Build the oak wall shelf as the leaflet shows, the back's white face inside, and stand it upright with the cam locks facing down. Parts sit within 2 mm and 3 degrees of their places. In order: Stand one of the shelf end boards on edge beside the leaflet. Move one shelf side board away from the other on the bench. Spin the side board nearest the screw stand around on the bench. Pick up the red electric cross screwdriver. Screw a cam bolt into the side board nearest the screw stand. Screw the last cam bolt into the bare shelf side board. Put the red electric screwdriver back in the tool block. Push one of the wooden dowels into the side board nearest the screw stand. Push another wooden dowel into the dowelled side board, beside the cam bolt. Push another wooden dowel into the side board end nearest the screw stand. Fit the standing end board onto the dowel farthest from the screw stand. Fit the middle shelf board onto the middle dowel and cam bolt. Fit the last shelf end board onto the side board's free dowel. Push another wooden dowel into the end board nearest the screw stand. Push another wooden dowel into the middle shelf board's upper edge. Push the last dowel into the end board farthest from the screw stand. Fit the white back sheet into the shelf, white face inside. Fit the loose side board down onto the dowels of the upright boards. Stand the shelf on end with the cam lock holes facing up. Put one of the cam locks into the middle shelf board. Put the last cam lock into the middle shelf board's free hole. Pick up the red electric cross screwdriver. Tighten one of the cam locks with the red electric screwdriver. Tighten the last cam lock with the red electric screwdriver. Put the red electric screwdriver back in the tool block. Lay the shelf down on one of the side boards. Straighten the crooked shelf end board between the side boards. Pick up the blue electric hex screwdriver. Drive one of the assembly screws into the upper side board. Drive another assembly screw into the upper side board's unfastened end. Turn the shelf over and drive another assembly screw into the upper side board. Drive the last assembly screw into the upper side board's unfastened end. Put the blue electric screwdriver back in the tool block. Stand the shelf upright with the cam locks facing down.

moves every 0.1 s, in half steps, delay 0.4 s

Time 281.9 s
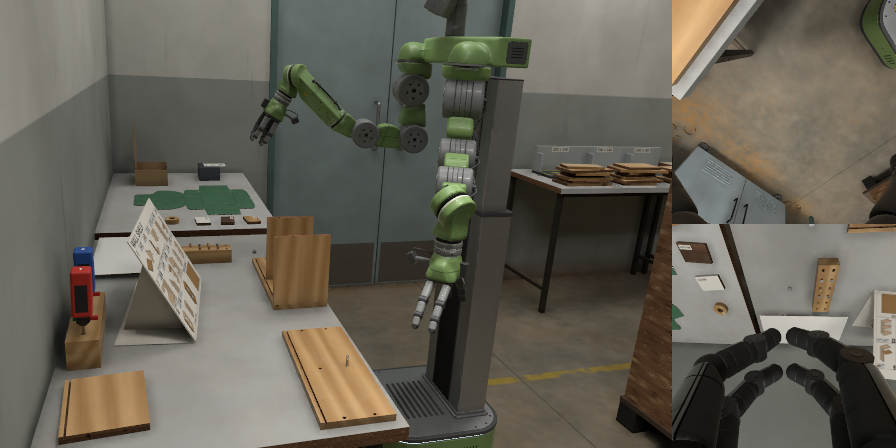C516 R436568764450587496525509404003t518490647i518510647m482509647r482491647e530559774 L566630553500600501550499587126t518600629i518398629m482398629r482601630e582571628

B513523479
B517530474
B520536468
B523542463
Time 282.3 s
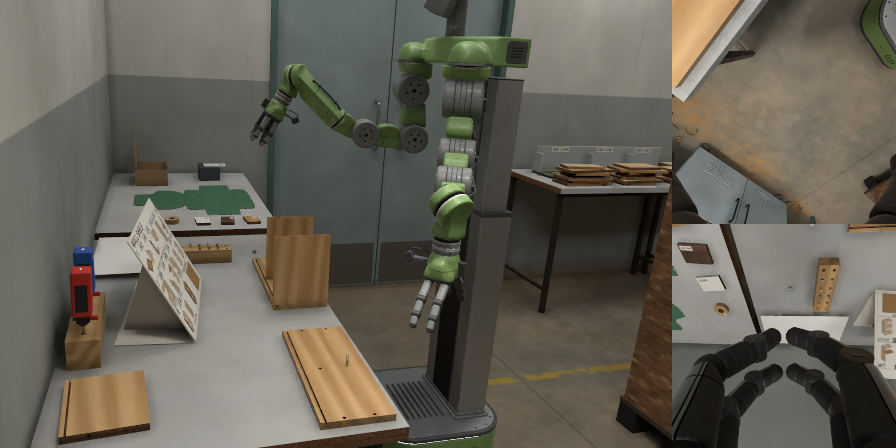C516 R437568765450587496524509403003t518490647i518510647m482509647r482491647e530559773 L564630552500600500551500586126t518601627i518398629m482399630r482601630e581571626

B526546459
B529550456
B531553453
B532556450
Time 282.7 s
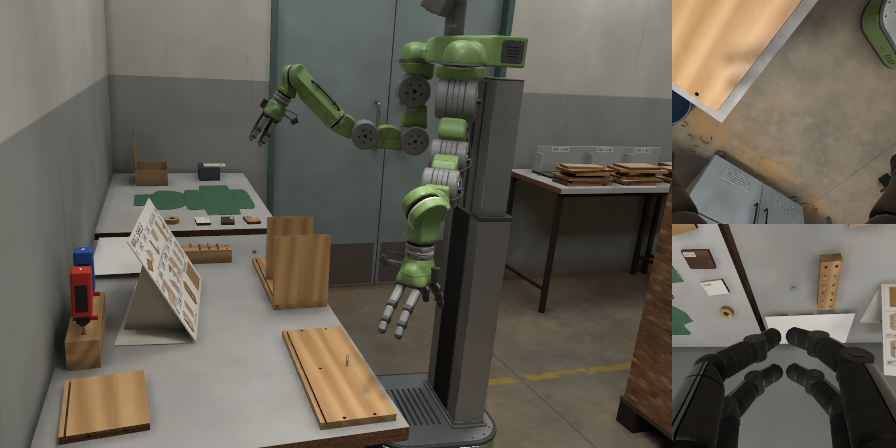C516 R436568764450587500516509402003t518490647i518510647m482509647r482491647e529559764 L547630541500600500557499582126t518601627i518398629m482399630r482601630e569571614

B533558448
B535559447
B535559447
B534559447
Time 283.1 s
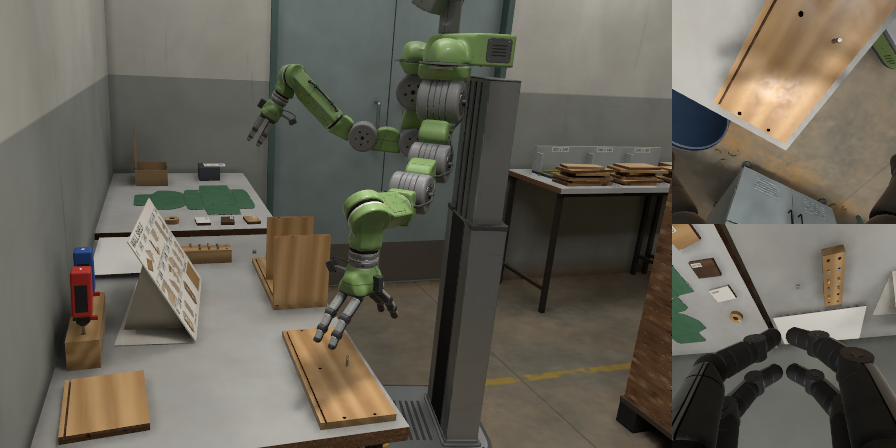C516 R434568761450587506503509400003t518490647i518510647m482509647r482491647e527559750 L515630526500600501567499574126t518601627i518398629m482399630r482601630e547571596

B533557448
B532555450
B530552454
B528549457
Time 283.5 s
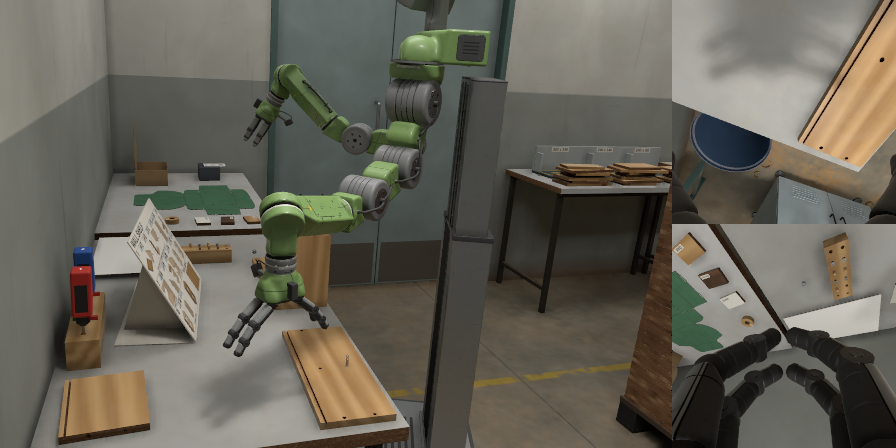C516 R432568758452587514488509401003t518490647i518510647m482509647r482491647e522559733 L475630514500600501578499562126t518601627i518398629m482399630r482601630e517571578

B525544461
B522539465
B519534470
B515528475
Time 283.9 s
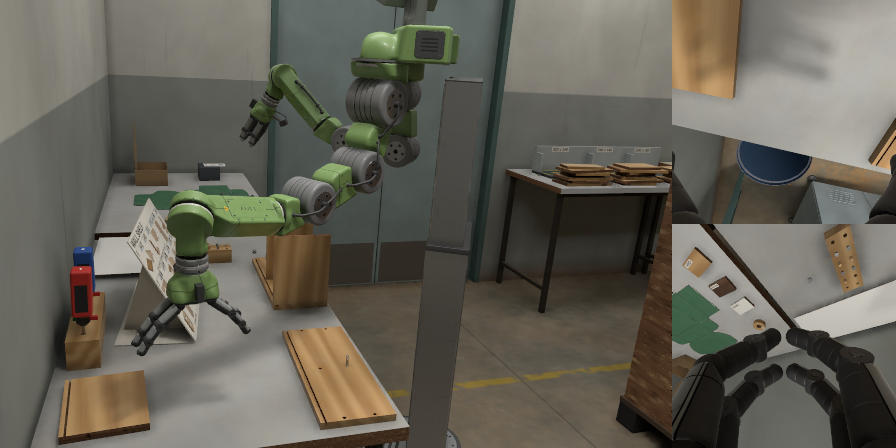C516 R429568757455587521473509404003t518490647i518510647m482509647r482491647e515559719 L435631509501600501587499550126t518601627i518398629m482399630r482601630e487571566

B511521481
B508514488
B504507494
hold
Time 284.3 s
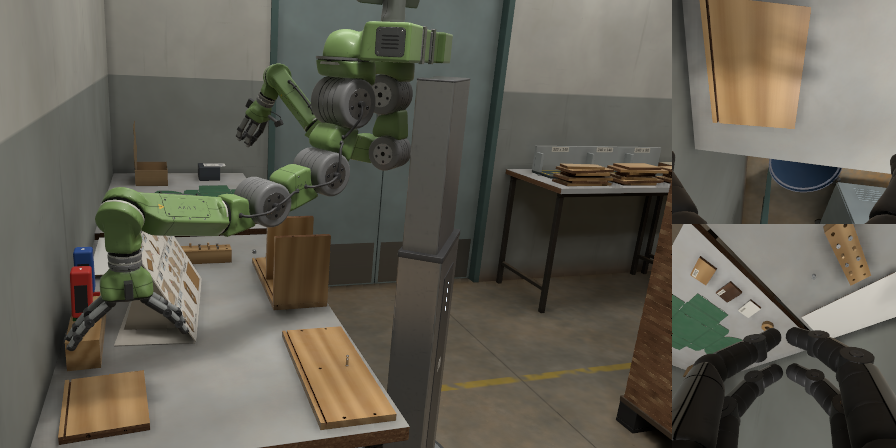C516 R427568756457587526463509408003t518490647i518510647m482509647r482491647e508559709 L406631508501600501591499540126t518601627i518398629m482399630r482601630e464571560

hold
hold
hold
hold
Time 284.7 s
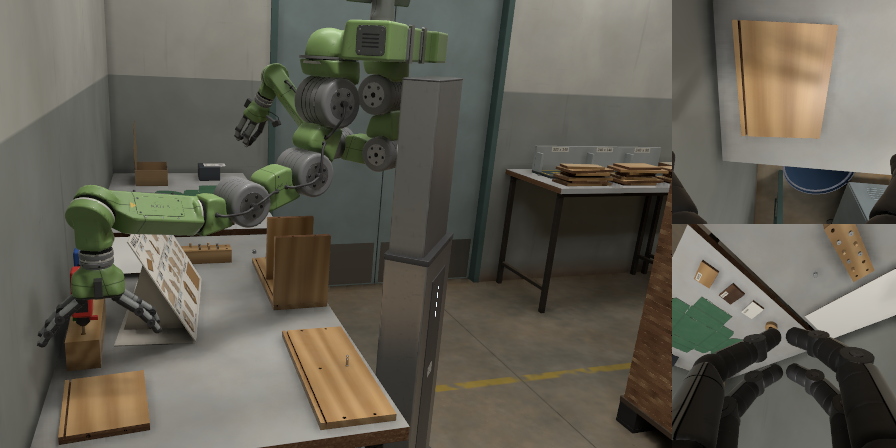C516 R426568755458587528459509409003t518490647i518510647m482509647r482491647e506559705 L396631509501600501593499537126t518601627i518398629m482399630r482601630e456571558

hold
hold
hold
hold
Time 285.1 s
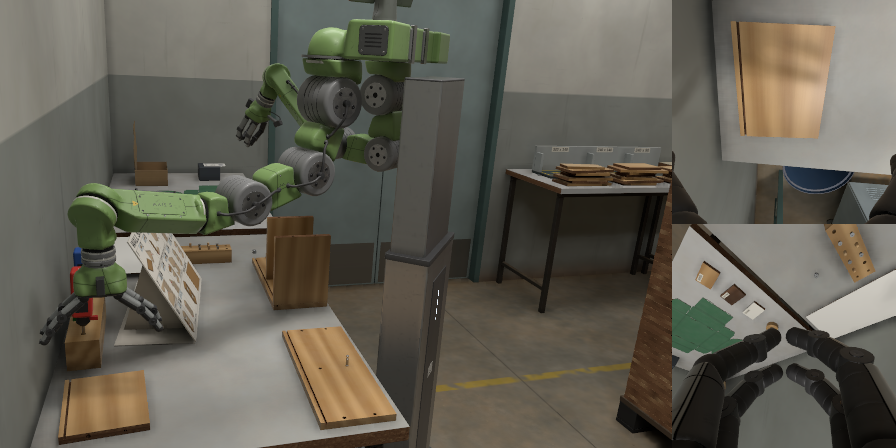C516 R427568756458587527459509409003t518490647i518510647m482509647r482491647e506559705 L396630509501600500593499537126t518601627i518398629m482399630r482601630e455571558

R504500501 L504498501
R502508502e498510500 L502508502e498508498
R502524500e498524500 L502522500e498524498
R502538500e498538500 L500538502e498538500
